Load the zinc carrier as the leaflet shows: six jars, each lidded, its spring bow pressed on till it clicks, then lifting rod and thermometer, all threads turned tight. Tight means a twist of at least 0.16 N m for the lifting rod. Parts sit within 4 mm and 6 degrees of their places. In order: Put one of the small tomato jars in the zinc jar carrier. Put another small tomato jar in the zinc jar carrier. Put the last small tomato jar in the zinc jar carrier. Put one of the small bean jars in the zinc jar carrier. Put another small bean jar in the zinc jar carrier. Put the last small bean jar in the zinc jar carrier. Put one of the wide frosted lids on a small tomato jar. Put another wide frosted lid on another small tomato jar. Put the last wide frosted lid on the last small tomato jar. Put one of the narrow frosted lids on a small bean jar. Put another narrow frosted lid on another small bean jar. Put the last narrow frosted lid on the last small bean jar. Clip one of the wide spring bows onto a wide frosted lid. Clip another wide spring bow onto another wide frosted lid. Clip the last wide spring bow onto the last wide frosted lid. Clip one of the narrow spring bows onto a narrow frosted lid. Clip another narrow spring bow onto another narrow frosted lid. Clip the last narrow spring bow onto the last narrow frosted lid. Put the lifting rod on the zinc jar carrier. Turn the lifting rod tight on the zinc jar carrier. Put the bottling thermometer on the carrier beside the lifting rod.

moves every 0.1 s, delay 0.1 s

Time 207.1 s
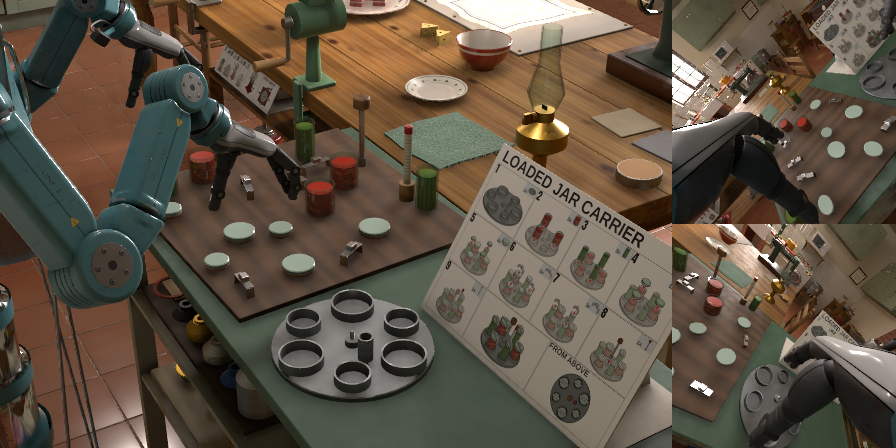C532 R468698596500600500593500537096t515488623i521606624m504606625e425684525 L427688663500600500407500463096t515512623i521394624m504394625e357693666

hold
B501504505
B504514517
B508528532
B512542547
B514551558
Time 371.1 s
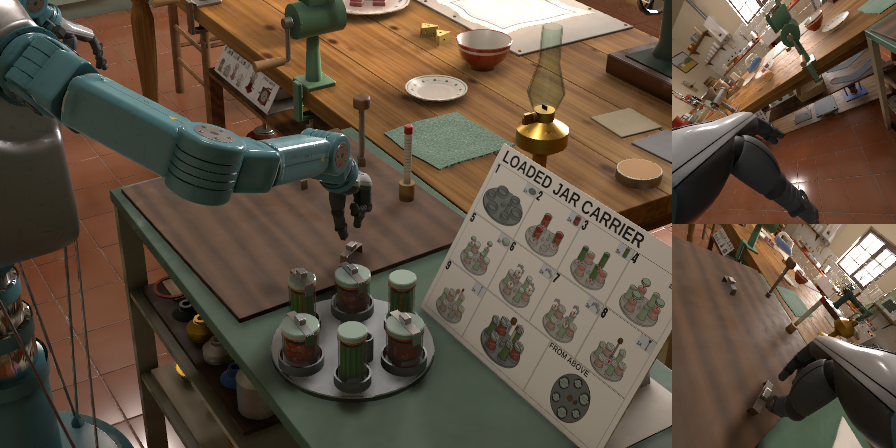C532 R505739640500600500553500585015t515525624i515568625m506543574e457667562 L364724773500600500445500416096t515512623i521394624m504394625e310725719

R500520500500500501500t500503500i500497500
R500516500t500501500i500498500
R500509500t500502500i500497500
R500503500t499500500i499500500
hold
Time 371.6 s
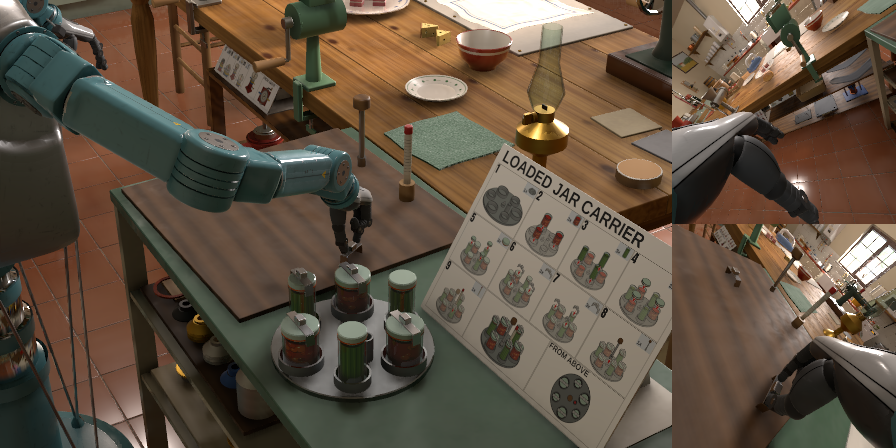C532 R505747640499600500553500585012t516527624i516566625m506543574e457670564 L364724773500600500445500416096t515512623i521394624m504394625e311725719

Rt500501500i500497500
Rt500504500i500495500
hold
Rt500504500i501494500
Rt500499500i501494500
Rt500501500i500498500
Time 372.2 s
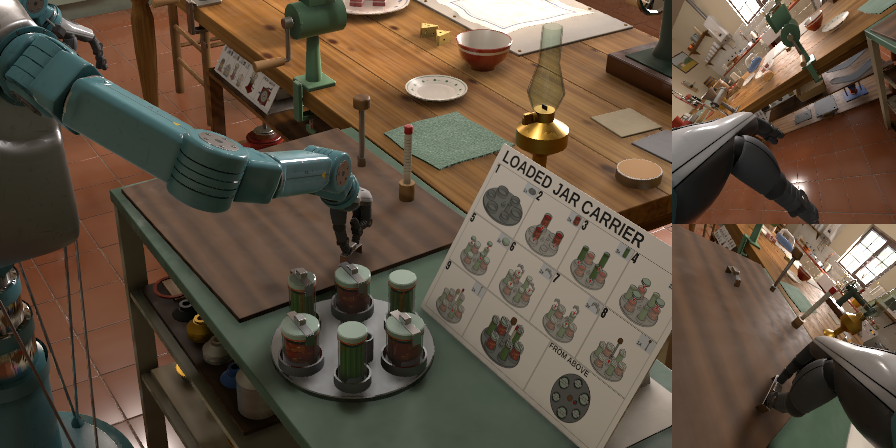C532 R505747640500600500553500585007t515530624i515562626m506543574e457670564 L364724773500600500445500416096t515512623i521394624m504394625e311725719

Rt500505499i500495498
Rt501510497i501493497m500500497
R500499499t501511497i501492497
R501491498500503500500t501511497i502491497m500500497
R502483495500506500500t501510498m500500497
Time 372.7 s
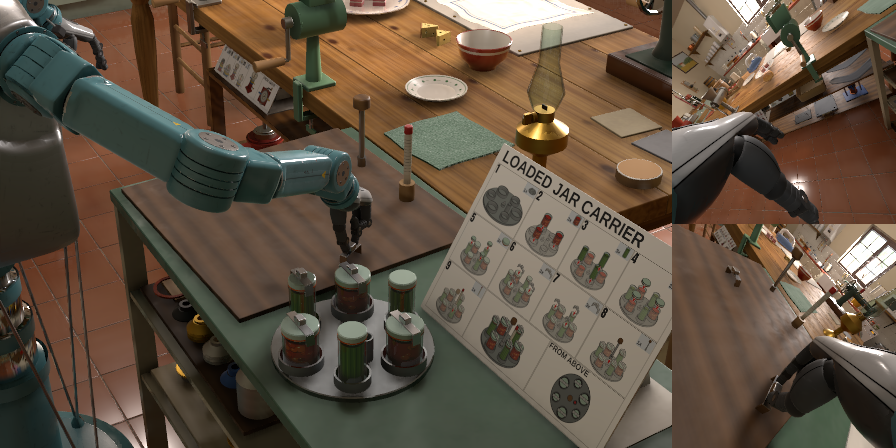C532 R505746640499600500553500585005t515531624i516560625m506543571e457670564 L364724773500600500445500416096t515512623i521394624m504394625e310725719

R504480491500511500500m500500497
R505481487500515500500i501491497m500500497
R506483485500518500500
R507485484500520500500m500500497
R507488484500520500500
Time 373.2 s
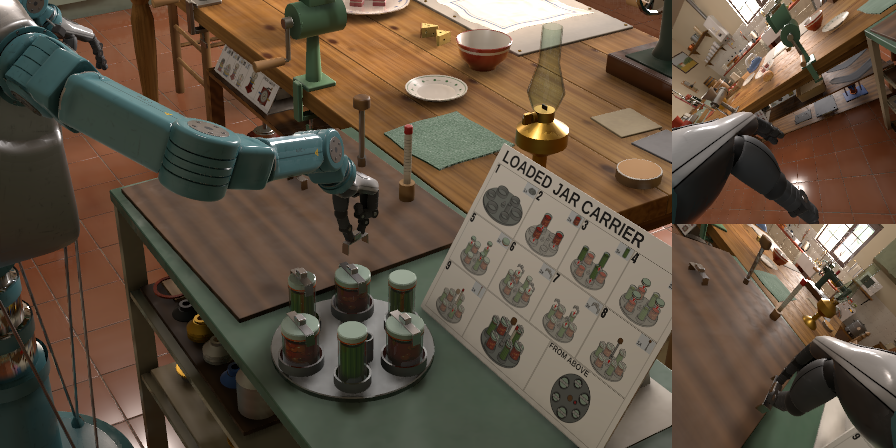C532 R508737634500600500572500569005t515531624i516560625m506544568e455664559 L364724773500600500445500416096t515512623i521394624m504394625e311725719

R506489484500520500500
R507489483500520500500m500500497
R507489484500520500500
R506490484500520500500
R506491484500520500500m500501499
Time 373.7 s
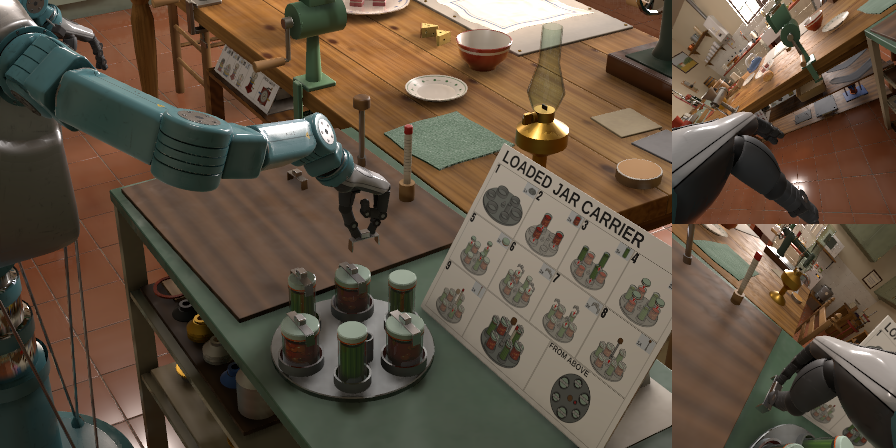C532 R511731625500600500592500539005t515532624i516560625m506544564e453658556 L364724773500600500445500416096t515512623i521394624m504394625e310725719

R507491483500520500500
R507491483500520500500
R507492484499520500500
R507492484499520500500
R506492484500520500500
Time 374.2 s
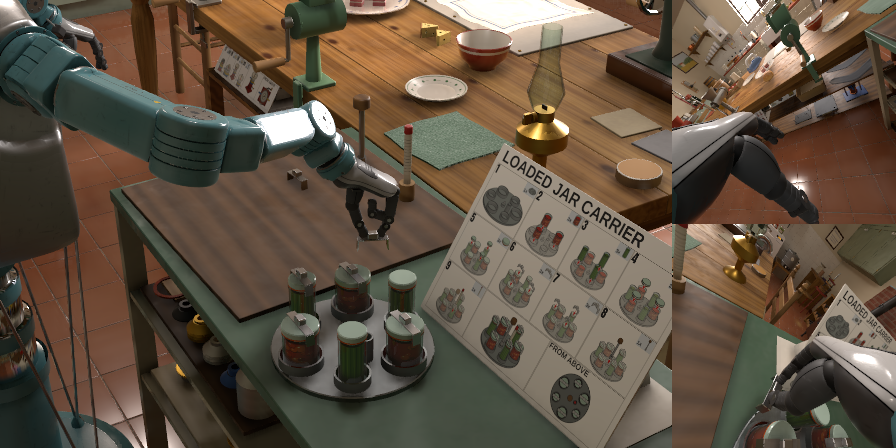C532 R515726617500600500600500504006t515532624i516560625m506545563e453656555 L364724773500600500445500416096t515512623i521394624m504394625e311725719

R506492483500520500500
R507492483499520500500
R507492484499520500500
R507492484500520500500
R506492484500520500500
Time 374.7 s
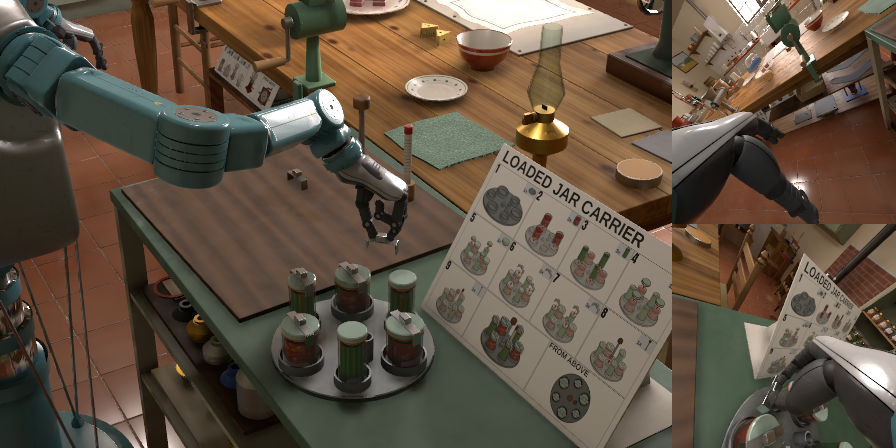C532 R519722607500600500593500464006t515532624i516560625m506545563e454657557 L364724773500600500445500416096t515512623i521394624m504394625e311725719

R506493484500520500500
R507493484499520500500
R507493483499520500500
R507495484500519500500
R506496483500520500500
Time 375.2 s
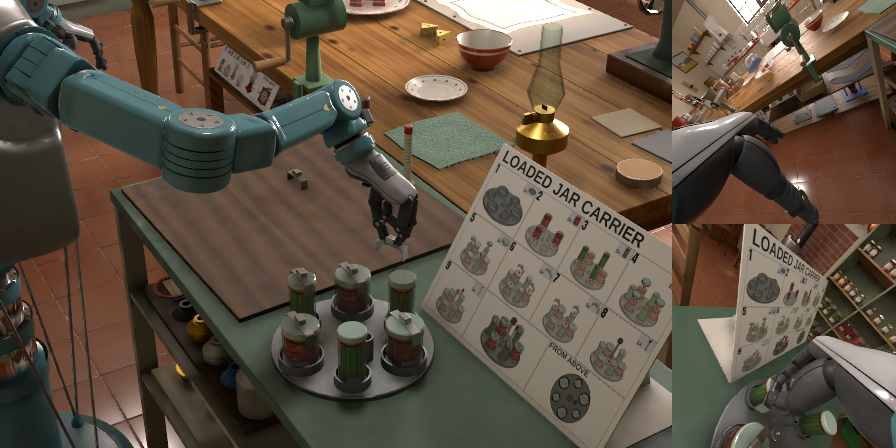C532 R522718598500600500575500434006t515532624i516560625m506545563e456660559 L364724773500600500445500416096t515512623i521394624m504394625e311725719

R506497484500520500500
R506500485499518500500
R506505487499516500500
R504509491500511500500e504505507
R502512495500507500500e502502504
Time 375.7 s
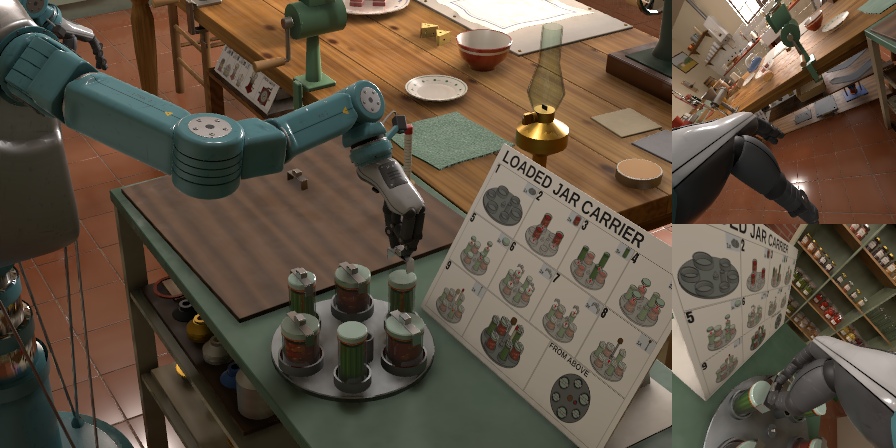C532 R525719592500600500553500415006t515532624i516560625m506545563e458664563 L364724773500600500445500416096t515512623i521394624m504394625e311725719

R501509497
hold
hold
hold
R500501500
R500502500500502499500
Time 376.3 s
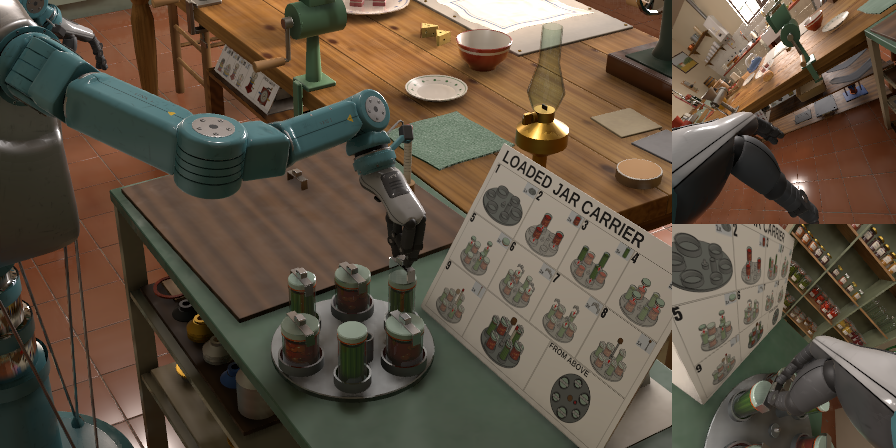C532 R525722591500600500550500413006t515532624i516560625m506545563e458665564 L364724773500600500445500416096t515512623i521394624m504394625e310725719

R500504500
R500505500
R500506500
R500506500
R500506500
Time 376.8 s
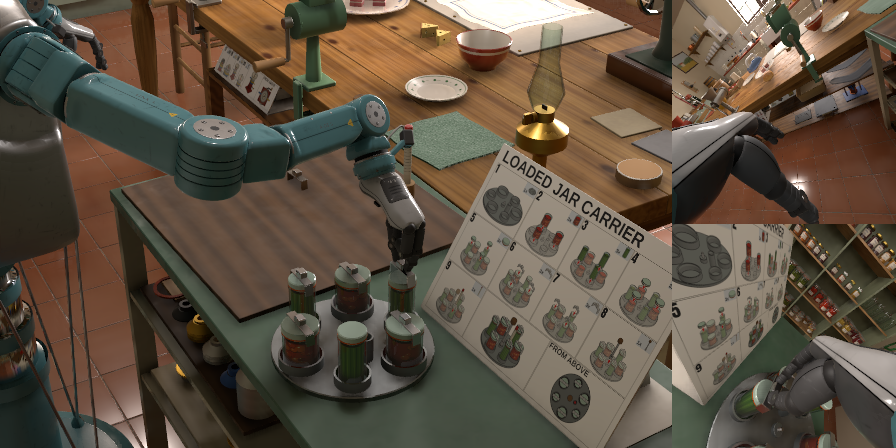C532 R525724591501600500548500412006t515532624i516560625m506545563e458666564 L364724773500600500445500416096t515512623i521394624m504394625e310725719

R500506500
R500506500
R500506500
R500506500
R500506500
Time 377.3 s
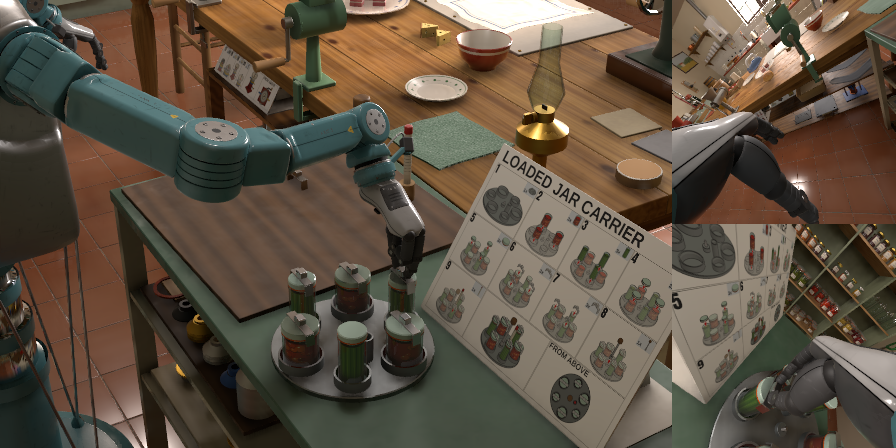C532 R525727591501600500548500412006t515532624i516560625m506545563e459667565 L364724773500600500445500416096t515512623i521394624m504394625e310725719

R500507500
R500509500500500501500
R500512500
R500514500
R500516500
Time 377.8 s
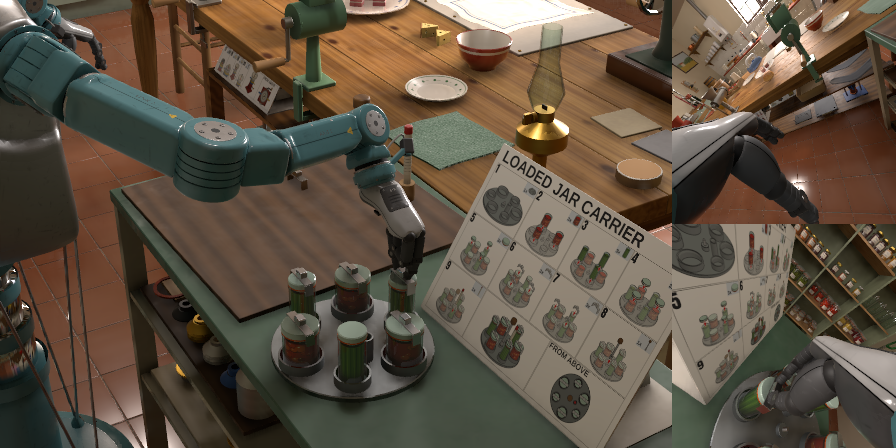C532 R525728591501600500548500412006t515531624i516559625m506545563e459667565 L363724773500600500445500416096t515512623i521394624m504394625e310725718

R500516500
R501502500
hold
R501502500
hold
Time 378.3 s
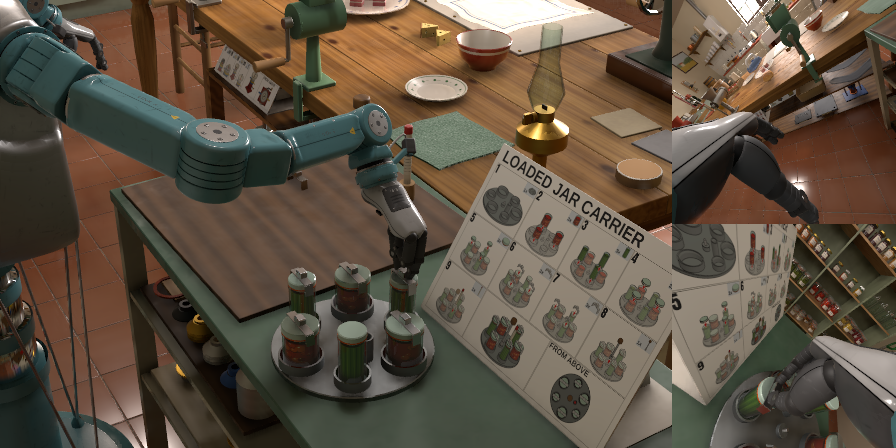C532 R526728590500600501548500412006t515531624i516559625m506545563e459667565 L364724772500600500445500416096t515512623i521394624m504394625e310725719

hold
hold
R500501500
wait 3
Rt501506499i501494499
Rt500501500i500499500
R499502501t500499500i500501500
Rt500499500i500502500
R500502500t500498500i500502500
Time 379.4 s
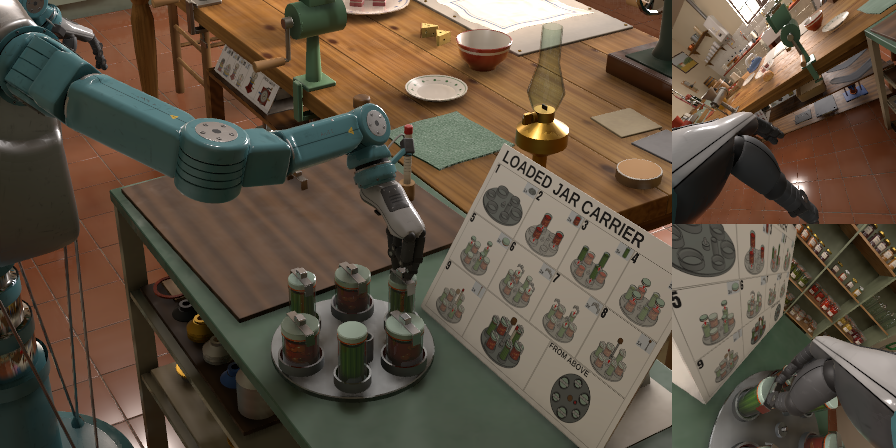C532 R525728591501600500548500412007t515530625i516560626m506545563e459667565 L364724773500600500445500416096t515512623i521394624m504394625e310725719

hold
Rt500498500i499502500
Rt500498500
Rt500497500i499503500
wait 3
R499498502t500495500i500507500m500500502
R498490505500498500500i500508500m500500504
R495483512500495500500t500498500i500505500m500499504
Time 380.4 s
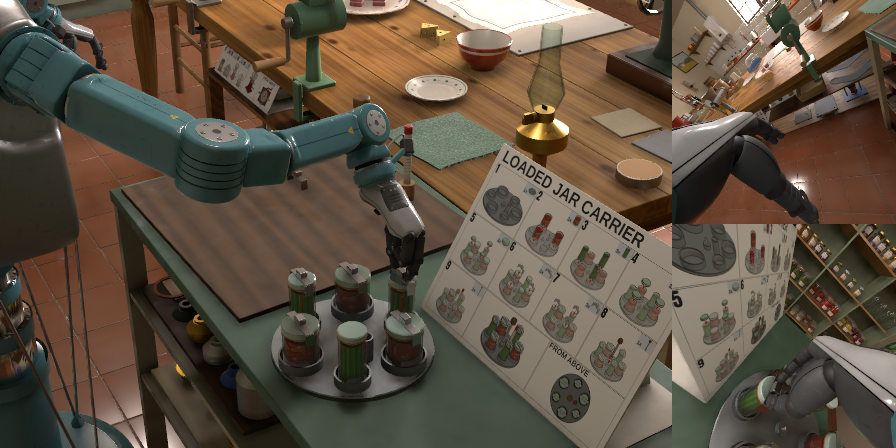C532 R525727591500600500548500412015t515526624i515566625m506545564e459667565 L364724773500600500445500416096t515512623i521394624m504394625e310725719

R490484525500489500500t500501500i500500501m500499508
R486490537500485500500t500501500i500499500m500500506
R483498543500482500500i500499500m500500506
R482503545500481500500m500500502
R481506546500480501500m500500502
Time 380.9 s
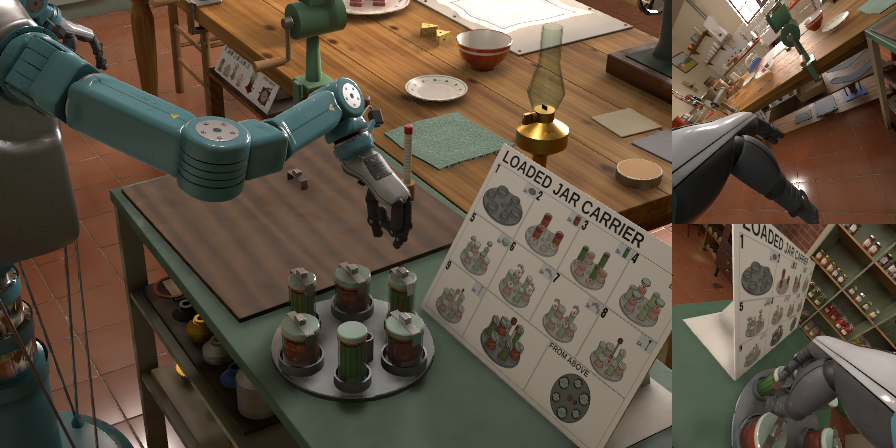C532 R519722607501600500567500426016t515525624i515568625m506544573e459667565 L364724773500600500445500416096t515512623i521394624m504394625e310725719

R482507546500480501500
R482507546500481500500
R482507546500481500500
R482507546500481500500
R481507547501481500500e505512519
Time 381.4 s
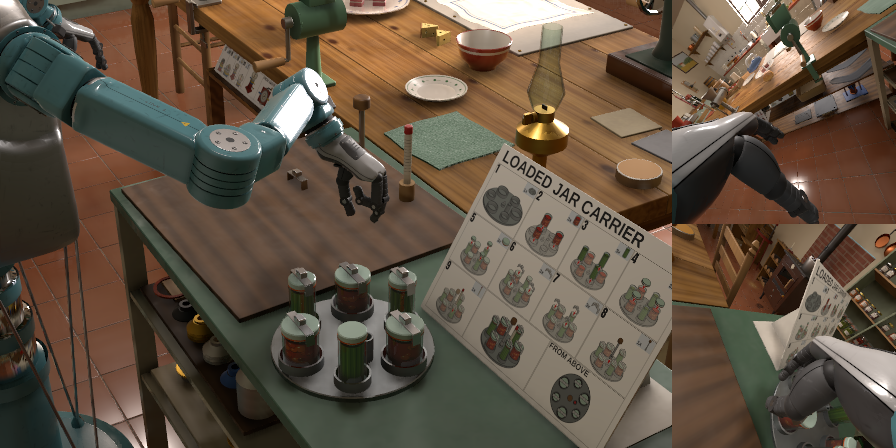C532 R509725631500600500589499454016t515525624i515569625m506544574e461674573 L364724773500600500445500416096t515512623i521394624m504394625e310725719

R481507547501481500500e505510521
R482507546500480500500
R482507546500480500500
R482508546500481501500
R482507546501481501500
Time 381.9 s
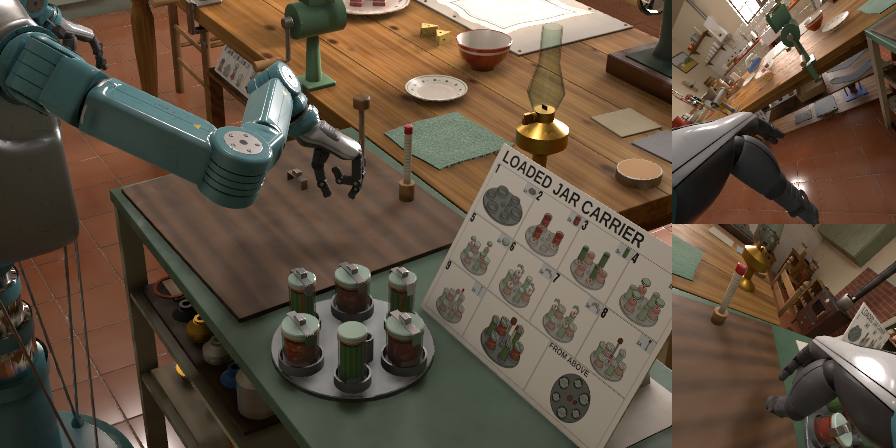C532 R500729655500600500599500487016t515525624i515569625m506544574e464680584 L364724773500600500445500416096t515512623i521394624m504394625e310725718

R482507545501481500500
R481507545501480500500
R482507546500480500500e501507528
R482507546500481500500e501505529
R481507546501481500500e499505529
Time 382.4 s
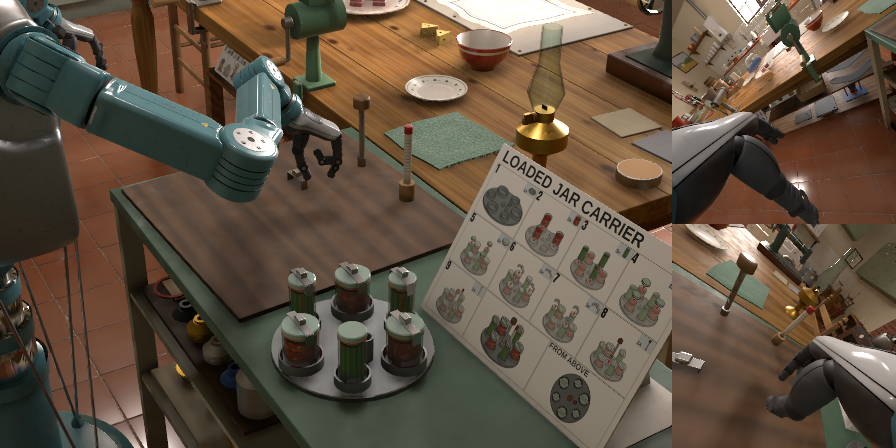C532 R490733679500600500597500522016t515525624i515569625m506544574e464686598 L364724772500600500445500416096t515512623i521394624m504394625e310725718

R481507546501481500500
R482508544501481500500
R484509540500483500500
R487509533500486500500
R491508524501490500500
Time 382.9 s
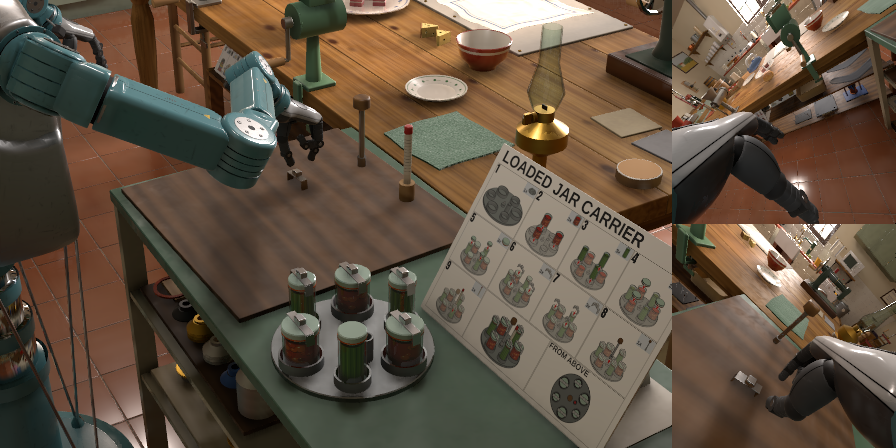C532 R481737703500600499584500554016t515525624i515569625m506544574e462689616 L364724773500600500445500416096t515512623i521394624m504394625e310725719

R494508515501494500500
hold
hold
hold
R500508500
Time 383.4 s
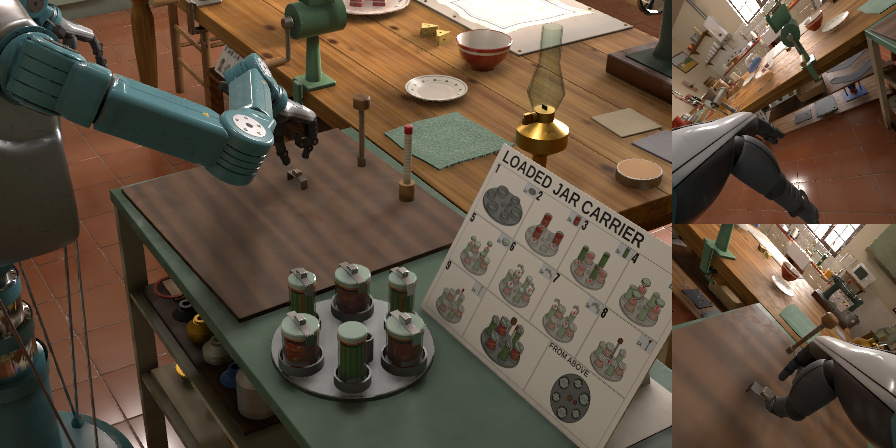C532 R479739707500600500581500559016t515525624i515569625m506544574e461690619 L364724773500600500445500416096t515512623i521394624m504394625e310725719

R500516500500502500500t500502500i500497500
R500519500i500498500
R500516500t501506499i501494499m500500498
R500509500t500503500i500497500m500500501
R500503500i500497499m499500500
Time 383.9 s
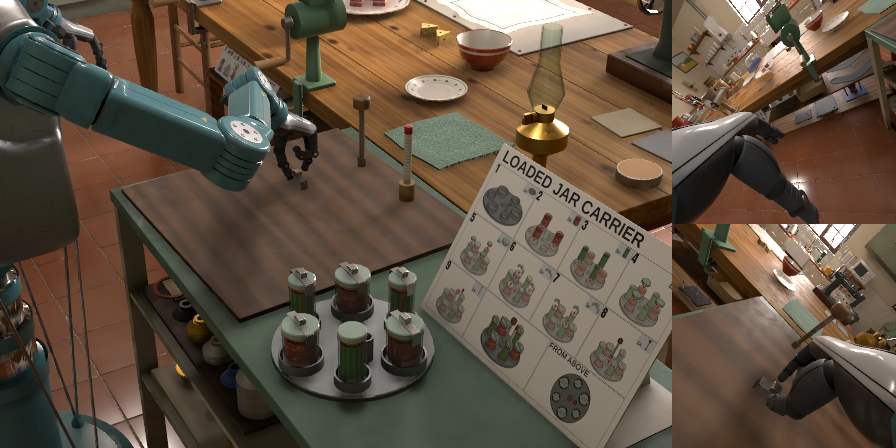C532 R479747707500600500582500557011t516529624i516565625m507544573e459693619 L364724773500600500445500416096t515512623i521394624m504394625e310725719

Ri499500500m500500501
Rt500501500i500498500
Rt500505499i500495499m500500498
Rt500504500i500498500m500500501
Rt500504501i500497501m500500501
hold
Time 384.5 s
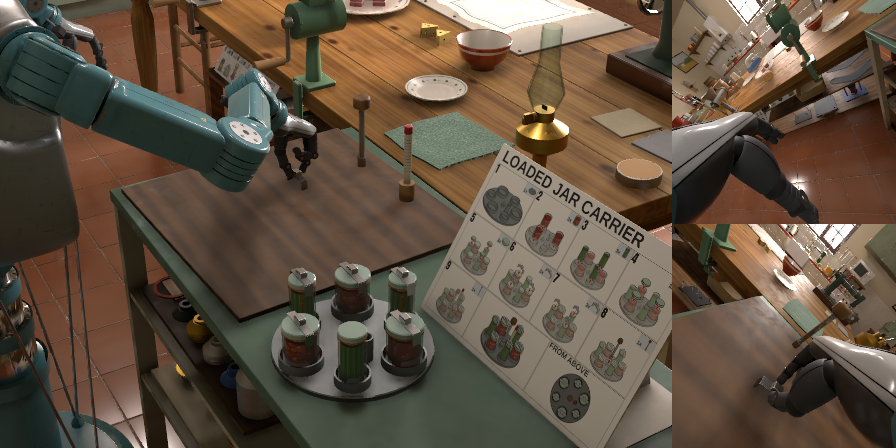C532 R479747707500600500582500557005t515532624i516560624m506543573e459693619 L364724773500600500445500416096t515512623i521394624m504394625e310725719

Rt500504500i501496500
Rt500503499i501497499
Rt500506498i501494498m500500498
Rt500510497i501490497m500500497
Rt501510497m500500497
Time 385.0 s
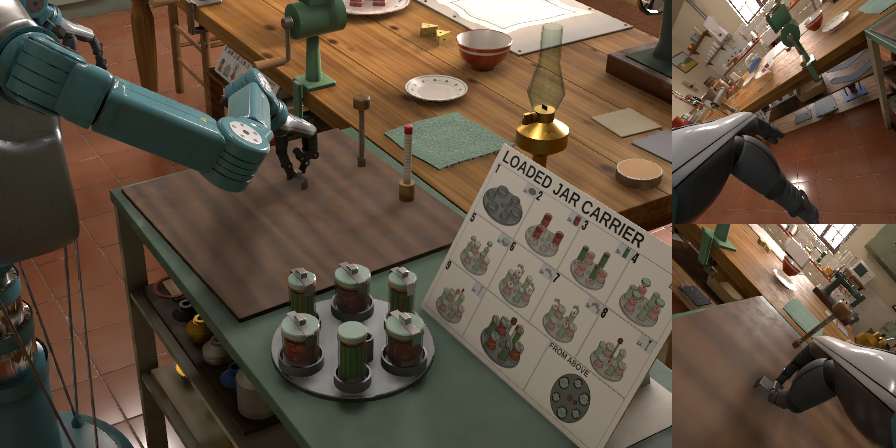C532 R479747707500600500582500557003t515534625i516560626m506544574e459693619 L364724773500600500445500416096t515512623i521394624m504394625e310725719

R500498499m500500497
R501490497t501510497m500500497e505493496
R503480492m500500497e509489491
R508476478e511488478
R512477464500501500500m500500497e511487464
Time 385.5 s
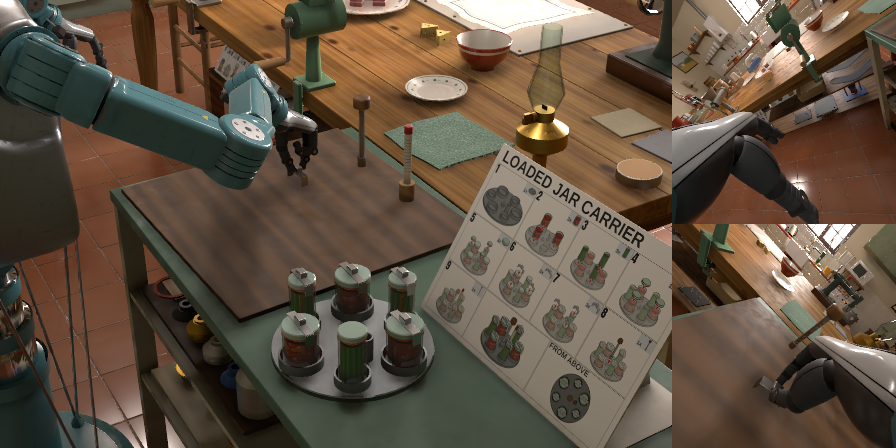C532 R480743706500600500582500557002t515535624i516559626m507544569e461691617 L364724773500600500445500416096t515512623i521394624m504394625e310725719

R516481453e510485454
R517486448
R517490446500501501500m500500497
R518491446
R518492446500501500500
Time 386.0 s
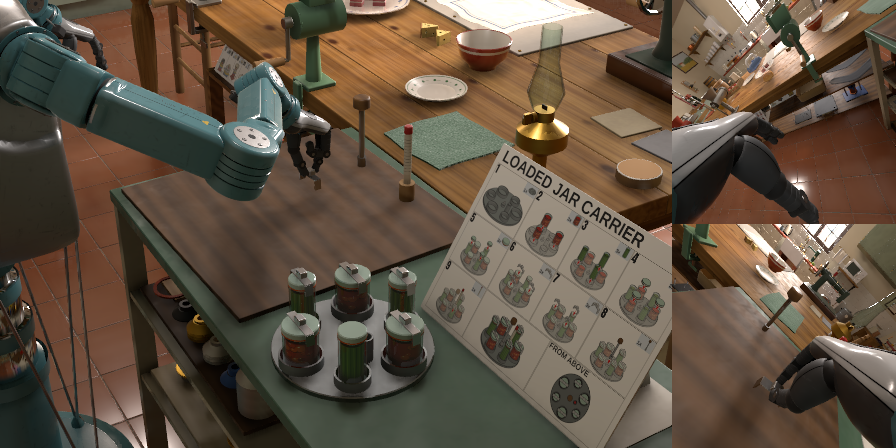C532 R487734682500600501583499556002t515535624i516559626m507544566e465683594 L364724773500600500445500416096t515512623i521394624m504394625e311725719

R519491446499501500500m500501498
R518491446
R518491445500501500500
R517491445500501500500
R515491445
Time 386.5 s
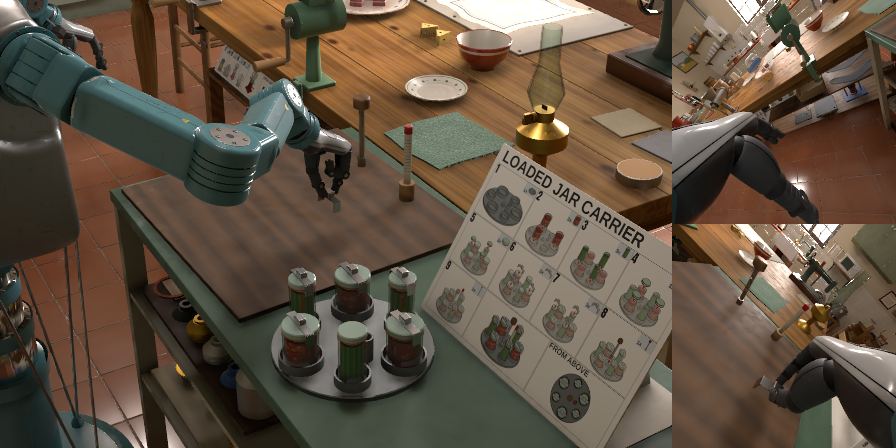C532 R497729654500600501584499555002t515535624i516559626m507545563e460670569 L364724773500600500445500416096t515512623i521394624m504394625e311725719

R513491444500501501500
R511491444
R508491443500502500500
R506491443e473464476
R504491443
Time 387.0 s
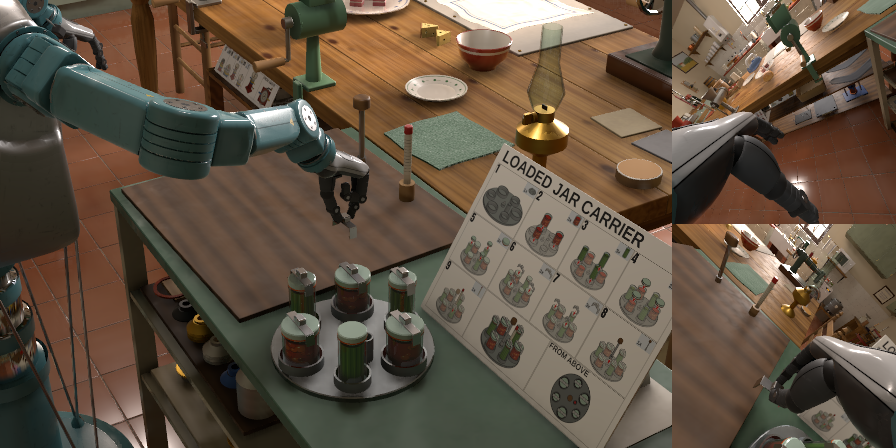C532 R503725625500600501585499553002t515535624i516559626m507545563e449650551 L364724773500600500445500416096t515512623i521394624m504394625e310725719

R503491443500501500500
R501492442499501501500
R501492443
R502491443500501500500
R503491442500502500500
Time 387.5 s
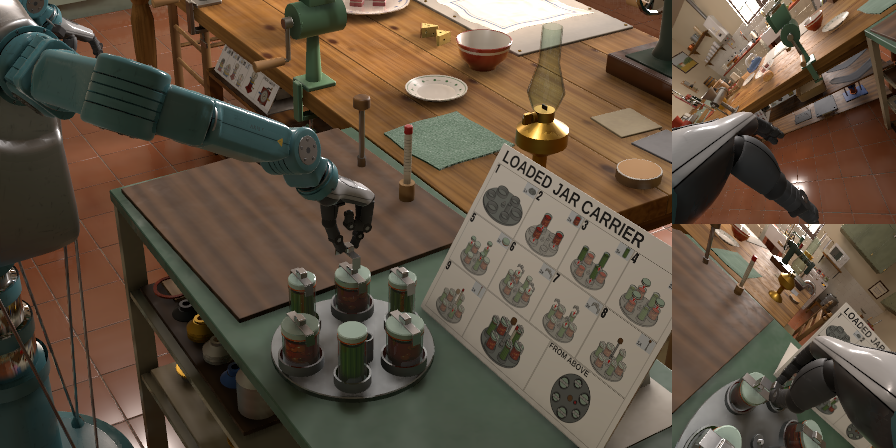C532 R504720592500600500586500552002t515535624i516559626m507545563e434631544 L364724773500600500445500416096t515512623i521394624m504394625e310725718

R503492442
R501495444
R500501449500500500500
R501506456
R501512470
